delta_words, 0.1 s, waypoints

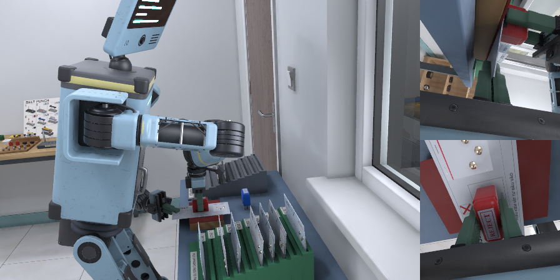R -88 628 1338, -1 100 0, 6 0 -100, 26. L -181 650 1347, 75 1 -66, 1 -100 0, 0. Base. Camera 681, -2 27 96, 100 8 0

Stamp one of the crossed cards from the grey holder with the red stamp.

R down 5 tipaway 0 close 26 L up 1 tipaway 0 close 1 B500500500
